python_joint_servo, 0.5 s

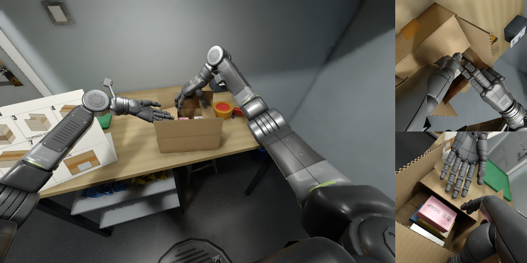R joints 73 19 -32 53 73 -96 -59, 609 -165 150, -1 -1 -100, 17 99 -1, 96, tips 15 -12 123, 24 106 124, 6 107 125, -10 40 66, -21 39 59. L joints 67 23 -56 76 107 -54 115, 576 -61 227, -2 -97 23, -24 23 94, 28, tips 56 -104 74, 27 -144 97, 4 -149 107, -18 -143 99, -40 -123 85. Torso joints 278. Base. Head -17 43. Camera 97 -26 549, 66 -22 -72, -30 -95 1
right.servo_j([1.268, 0.327, -0.557, 0.920, 1.282, -1.676, -1.025])
right.gripper.move(0.096)
right.move_thumb(0.015, -0.012, 0.123)
right.move_index(0.024, 0.106, 0.124)
right.move_middle(0.006, 0.107, 0.125)
right.move_ring(-0.010, 0.040, 0.066)
right.move_little(-0.021, 0.039, 0.059)
left.servo_j([1.165, 0.400, -0.970, 1.326, 1.874, -0.951, 2.000])
left.gripper.move(0.028)
left.move_thumb(0.056, -0.104, 0.074)
left.move_index(0.027, -0.144, 0.097)
left.move_middle(0.004, -0.149, 0.107)
left.move_ring(-0.018, -0.143, 0.099)
left.move_little(-0.040, -0.123, 0.085)
torso.move(0.278)
base.move(0.000, 0.000, 0.000)
head.move(-0.302, 0.757)

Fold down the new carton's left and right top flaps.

right.servo_j([1.232, 0.292, -0.567, 0.912, 1.262, -1.618, -1.022])
right.gripper.move(0.088)
right.move_thumb(0.016, -0.005, 0.125)
right.move_middle(0.006, 0.106, 0.125)
right.move_ring(-0.010, 0.041, 0.066)
right.move_little(-0.021, 0.038, 0.059)
left.servo_j([1.151, 0.397, -0.967, 1.315, 1.876, -0.951, 1.979])
left.gripper.move(0.031)
left.move_middle(0.004, -0.155, 0.098)
left.move_ring(-0.018, -0.146, 0.096)
head.move(-0.301, 0.757)
